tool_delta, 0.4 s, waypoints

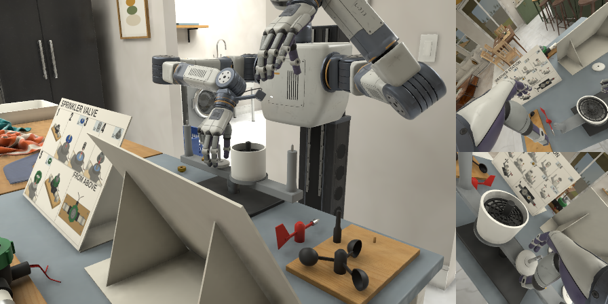R -33 319 995, -1 100 0, -47 0 -88, 62, tips 15 8 124, 24 84 125, 6 84 125, -10 43 56, -22 42 51. L 108 70 809, 0 100 0, 74 0 67, 96, tips 15 12 123, 21 -106 124, 4 -106 125, -13 -107 122, -28 -104 102. Camera 417, -1 29 96, 100 3 0

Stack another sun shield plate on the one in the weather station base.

R471502430500500497517t500492500i500509500m500509500r500497508l500498505 L500500500
